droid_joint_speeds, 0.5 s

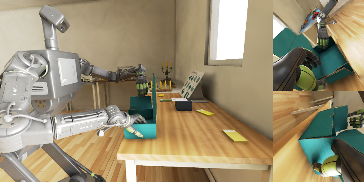R joints 38 48 -56 99 86 -34 -84, 509 -120 27, 61 18 -77, -14 98 13, 5, tips 19 41 124, 21 61 125, 4 62 125, -12 62 122, -27 64 109. L joints 55 48 -48 93 105 -71 -50, 482 153 158, 3 -23 -97, -13 96 -24, 41, tips 16 -18 125, 21 -75 125, 4 -75 125, -13 -76 121, -28 -78 109. Torso joints 395. Base. Camera 571 -756 360, -12 98 -18, 99 11 -4

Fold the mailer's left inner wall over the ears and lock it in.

[0.00, 0.00, 0.00, 0.00, 0.00, 0.00, 0.00, 1.00, 0.000, 0.000, 0.000, 0.000, 0.000, 0.000, 0.000, 0.000, 0.000, 0.000, 0.000, 0.000, 0.000, 0.000, 0.000, -0.27, 0.25, 0.27, -0.37, 0.58, -0.21, -0.75, 0.57, -0.003, 0.002, 0.000, 0.000, 0.000, 0.000, 0.000, 0.000, 0.000, 0.000, 0.000, 0.000, 0.000, 0.000, 0.000, -0.001, 0.000, 0.000, 0.000]
